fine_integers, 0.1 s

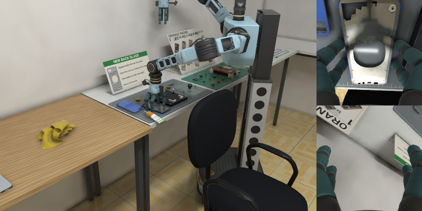R 501 -269 366, 0 0 -100, 0 100 0, 112, tips 19 -66 131, 19 66 131, -19 66 131, -19 -66 131. L 482 319 14, 0 0 -100, -55 -83 0, 74, tips 19 45 131, 19 -45 131, -19 -45 131, -19 46 131. Base. Camera 301 1733 685, 11 -90 -43, -99 -12 0
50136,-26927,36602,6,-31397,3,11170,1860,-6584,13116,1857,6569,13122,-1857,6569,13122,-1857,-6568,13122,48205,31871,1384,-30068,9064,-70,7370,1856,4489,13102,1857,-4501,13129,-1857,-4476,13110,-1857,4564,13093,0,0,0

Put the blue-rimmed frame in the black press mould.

50156,-26895,36607,6,-31395,8,11170,1860,-6583,13117,1857,6567,13123,-1857,6567,13123,-1857,-6567,13123,48195,31900,1290,-30065,9065,-68,5625,1856,3474,13098,1857,-2974,13035,-1857,-2848,13019,-1857,3032,13082,14,8,0
